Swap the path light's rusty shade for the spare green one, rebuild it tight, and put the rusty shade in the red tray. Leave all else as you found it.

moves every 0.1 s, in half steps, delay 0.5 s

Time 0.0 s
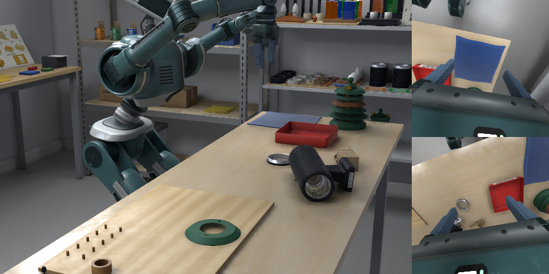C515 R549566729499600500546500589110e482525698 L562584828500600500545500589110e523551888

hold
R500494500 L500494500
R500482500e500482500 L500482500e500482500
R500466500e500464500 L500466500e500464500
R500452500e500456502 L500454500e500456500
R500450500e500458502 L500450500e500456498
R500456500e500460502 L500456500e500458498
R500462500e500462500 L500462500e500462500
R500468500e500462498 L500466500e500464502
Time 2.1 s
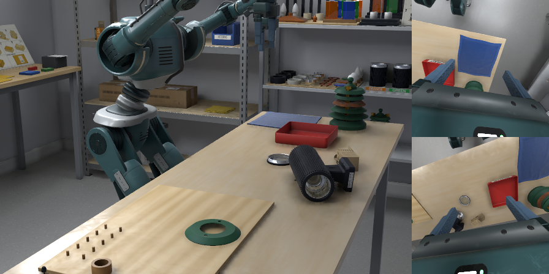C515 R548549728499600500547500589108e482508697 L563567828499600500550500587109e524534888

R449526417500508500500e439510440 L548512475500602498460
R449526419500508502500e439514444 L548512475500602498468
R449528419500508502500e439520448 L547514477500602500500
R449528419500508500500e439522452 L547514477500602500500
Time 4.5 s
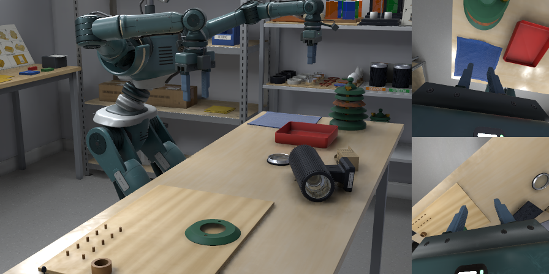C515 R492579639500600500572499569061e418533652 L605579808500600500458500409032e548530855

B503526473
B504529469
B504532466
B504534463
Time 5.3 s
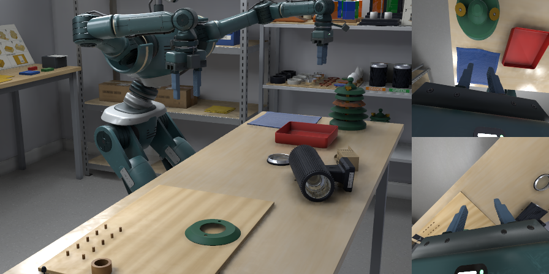C515 R483579647500600501580499560061e412533669 L617579801500600500447500415032e566530855

B503527471
B503523475
B502518481
B501513487
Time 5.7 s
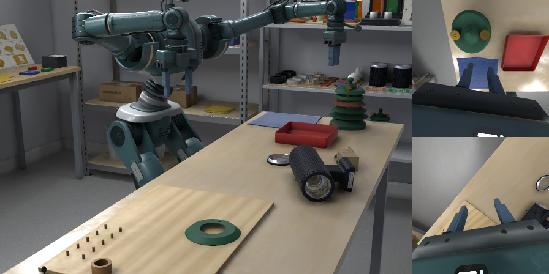C515 R477579656500600500586499550061e409533686 L627579793500600500438500422032e583530853

B501507493
hold
hold
hold
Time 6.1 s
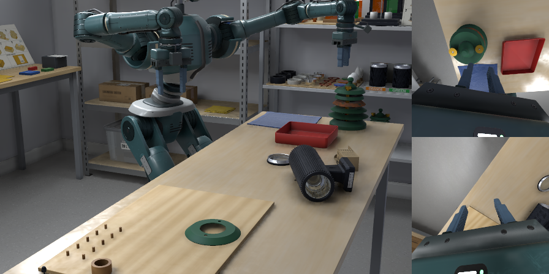C515 R473579663500600500590500543061e407533697 L634579787499600500432500427032e594530850

hold
hold
hold
L512542497500512500500
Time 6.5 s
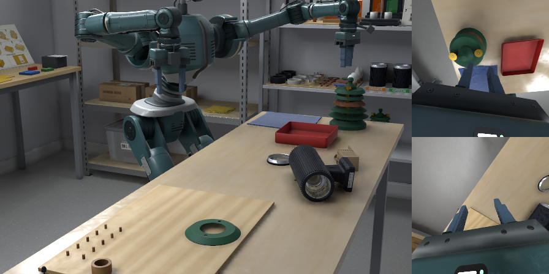C515 R472579663500600500591499542061e407533699 L634579786500600500431500428032e596530850

L524582495500520500500
L520584497500514500500
L508564498
L502540500e502510500
L500526500500500498500
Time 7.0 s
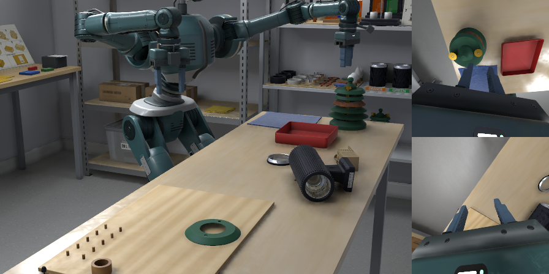C515 R472579663500600500591499542061e407533699 L635582786500600500428500430032e596532849

L500512498
hold
hold
L500506502500500502482
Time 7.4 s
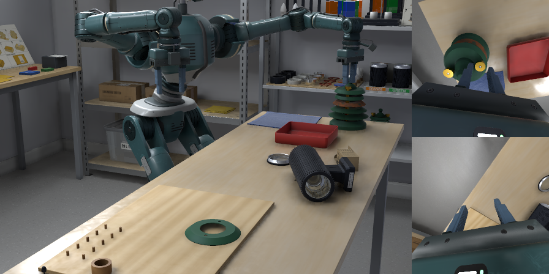C515 R472579663500600500591500542061e407533699 L638597786500600500424500435032e598538848

hold
hold
L500504500
L500504500500492500500
L500504500500450500500
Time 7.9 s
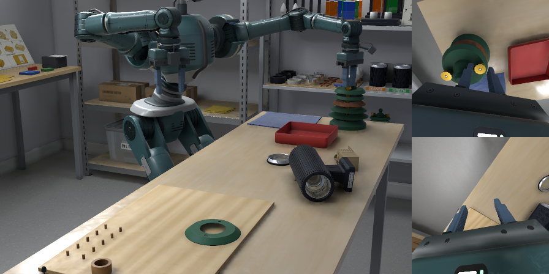C515 R472579663500600500591499542061e407533699 L638598786501600501424501435032e598538848

L500504500500404502500e498494500
L500502500500386502500
L500502500500382502500
L500502500500382502500e498492498
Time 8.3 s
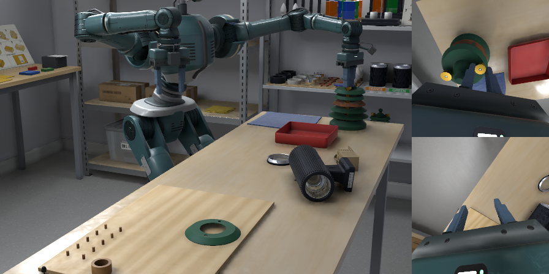C515 R472579663500600500591499542061e407533699 L638598786500600500424500435024e598538848

L498502500500382502500
L500502500498380502500
L500502500500380502500e498494500
L500502500500380500500
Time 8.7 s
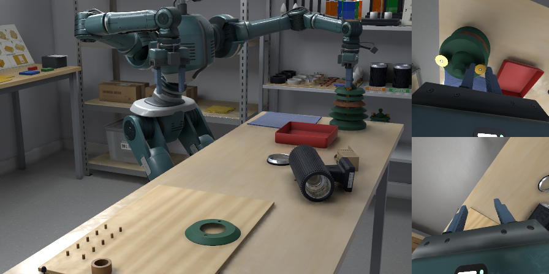C515 R472579663500600500591500542061e407533699 L638598786500600501495501400024e598537848

L500502500500384500500
L500502498500384502500
L500502498500382502500
L500502498500384502500
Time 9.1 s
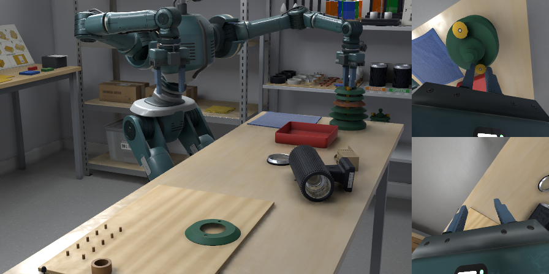C515 R472579663500600500591500542061e407533699 L638598786499600500576501435024e597536848

L500502498500380502500e498494498
L500502498498380502500
L500502498498382502500
L500502498498384502500
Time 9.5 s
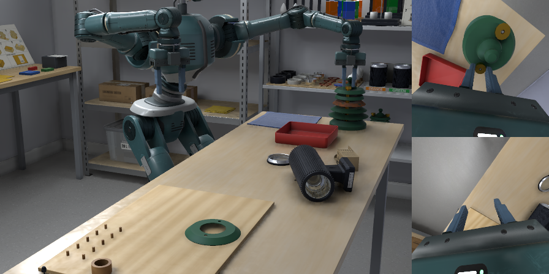C515 R472579663500600500591499542061e407533699 L638598786500600500600500507024e597535848

L500502498498382502500
L500502498498384502500
L500502500498382502500e504510502
L500502500498382502500
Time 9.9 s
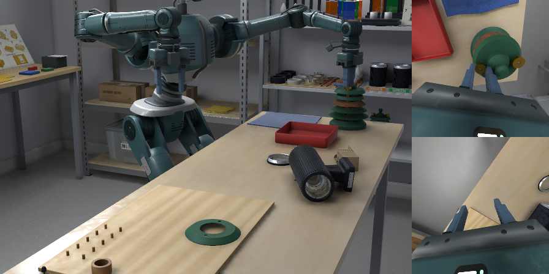C515 R472579663500600500591499542061e407533699 L638598786500600500556500583024e597534848

L500502500500384502500
L502502500500384500500e498492496
L500502500500382500500
L500502500500382502500
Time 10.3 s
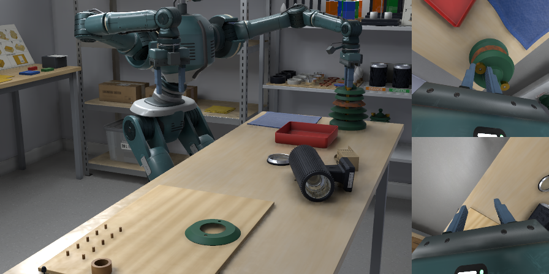C515 R472579663500600500591499542061e407533699 L638598786500600500471500596024e597535848

L500500500500390502500e496488496
L500500500500434500500
L500500500500478500500
hold
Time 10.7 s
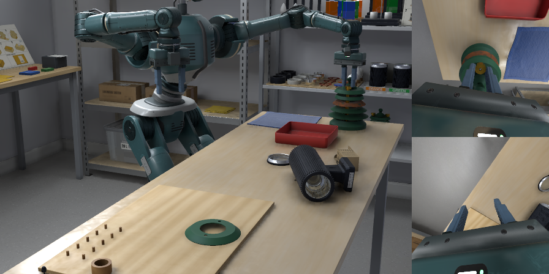C515 R472579663500600500591499542061e407533699 L638598786501600500403501526024e597534848

hold
L500500500500550500510
L500498500500600500506
L500496500500614498500e502504502
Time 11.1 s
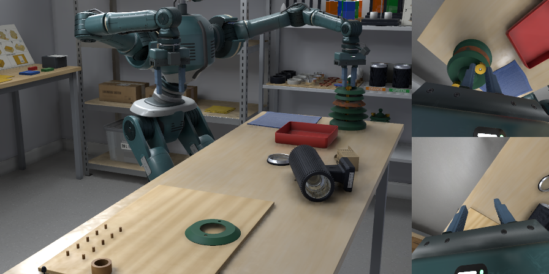C515 R472579663500600500591500542061e407533699 L638598786500600500403500474024e596532847

L500498500500616498500
L500498500500616498500
L500500500500616500500e500506504
L500500500500618500500
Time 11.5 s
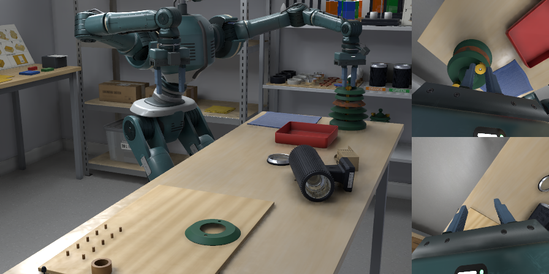C515 R472579663500600500591500542061e407533699 L638598786500600500400500500029e597534848

L500500498500618498500
L500502500500616498500e502506500
L500500500500618498500
L500500500500618500500
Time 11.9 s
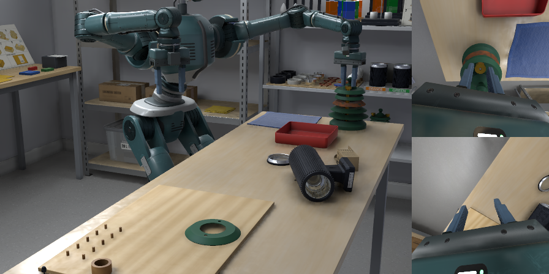C515 R472579663500600500591500542061e407533699 L638597786501600500437501578030e597535848

L500502500500616500500e502504496
L500500500500618498500
L500500500500616498500
L500502500500616498500e500504500
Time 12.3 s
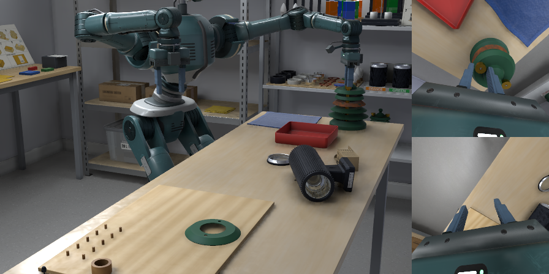C515 R472579663500600500591500542061e407533699 L638597786500600499533501594030e598537849

L500500500500618498500
L498498500500618498500
L500500500500618500500e500502500
L502502500500618500500
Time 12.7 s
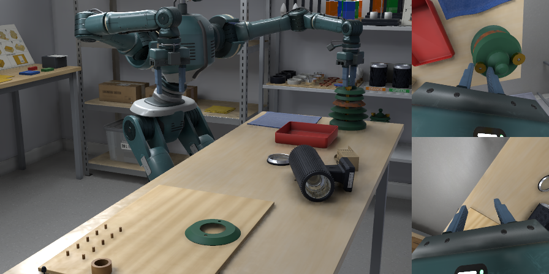C515 R472579663500600500591499542061e407533699 L638597786500600500590500544030e598539849

L500500500500616498500
L500500502500616498500e500502502
L500500500500618498500
L500502498500618498500
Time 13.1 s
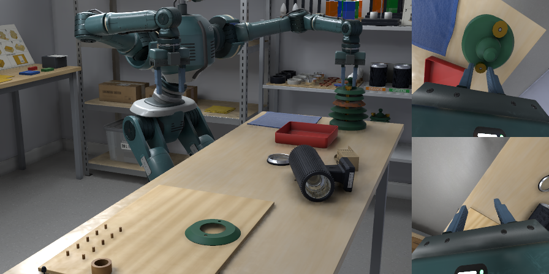C515 R472578663500600500591499542061e407533699 L638598786499600500585501447030e598539849

L500504500500618498500e502508502
L500504502500616500500
L500504500500608500500e500504502
L502504500500568500500
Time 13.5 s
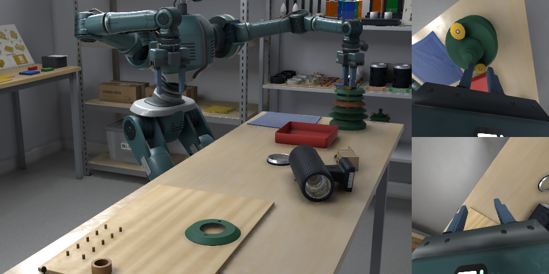C515 R472579663500600500591500542061e407533699 L638597786500600501523501403030e598540849

L504504500500522500500
hold
hold
L502502502500450500484
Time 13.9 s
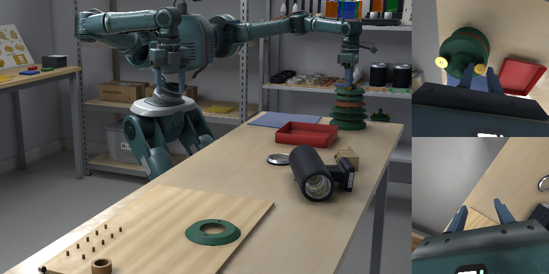C515 R472579663500600500591499542061e407533699 L637598786500600501438500421030e599542849

L502502502500400500500e498492502
L500502502500384502500
L498502500500382502500
L496502500500382502500e500496500
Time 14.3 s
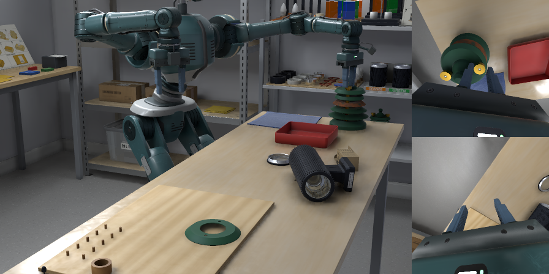C515 R472579663500600500591499542061e407533699 L638598786500600501424500435030e599542849

L496502500500380502500
L496502500500382502500
L496502498500382502500e498494500
L496502498500384502500
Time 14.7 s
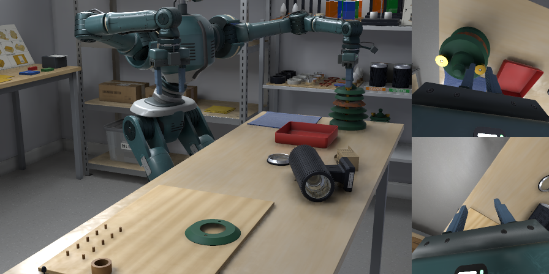C515 R472579663500600500591499542061e407533699 L638598786500600501484501401024e598541849

L498502498500382502500
L498502498498382502500e500494498
L498502496498382502500
L498502496498382502500e498492500
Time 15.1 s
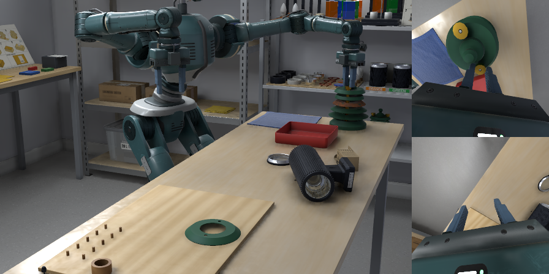C515 R472579663500600500591500542061e407533699 L638598786500600501568500426024e598540849

L500502496498382504500
L500502496498384504500
L502502496498382502500e498492500
L502502496498382502500
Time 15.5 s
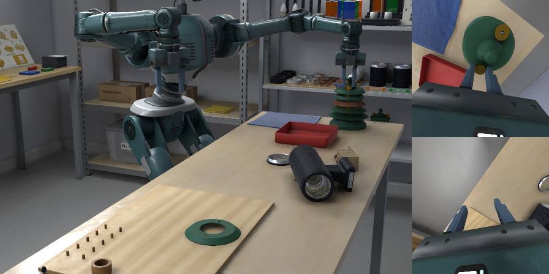C515 R472579663500600500591499542061e407533699 L638598786500600500600500507024e598539849

L502502498498384500500
L502502498498380500500e498492502
L504502498498382500500
L504502500498382500500
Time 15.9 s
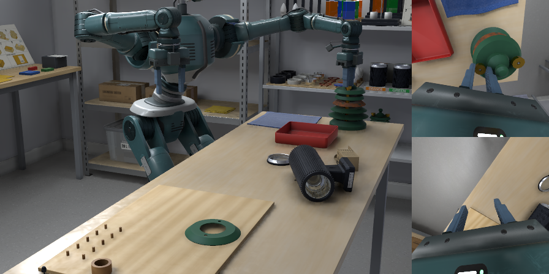C515 R472579663500600500591499542061e407533699 L637598786500600500556500583024e598537849

L504502500498382500500e498490500
L502502500500380500500
L502502502500384500500
L502502502500382500500e496488498
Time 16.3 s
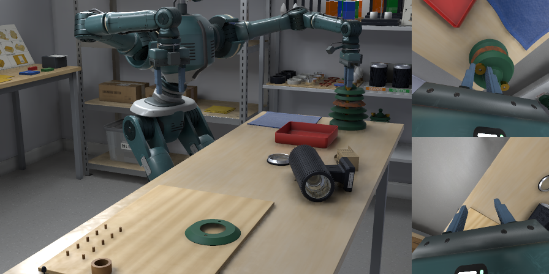C515 R472579663500600500591499542061e407533699 L637598786500600500460500592024e597536848

L502502502500392502500
L500502502500430502500
hold
hold
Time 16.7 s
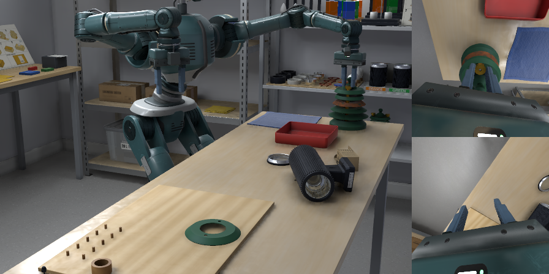C515 R472579663500600500591499542061e407533699 L638598786501600500407501536024e597534848

L500502502502500500500
hold
hold
L500500502500550500510
